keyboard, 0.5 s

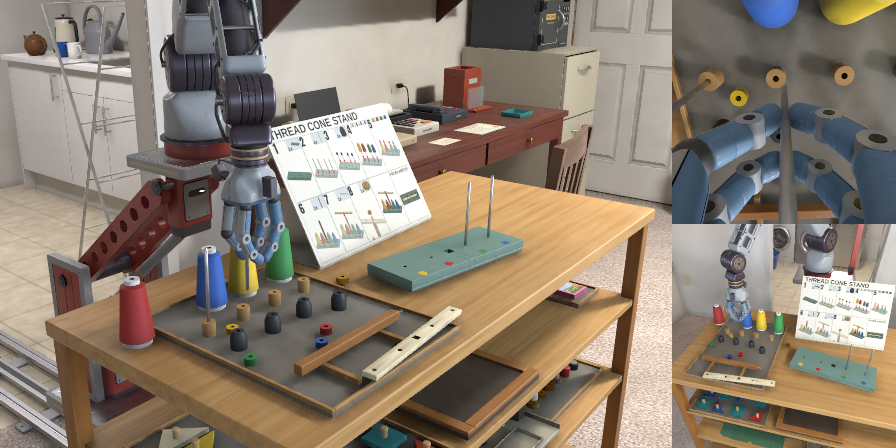R -136 434 1144, 0 100 0, 65 0 76, 1, tips 18 -7 147, 18 10 147, -18 6 146, -18 -6 146. Base. Camera 564, 0 32 95, 100 0 0

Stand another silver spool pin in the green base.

> d89 r21 w57 x1
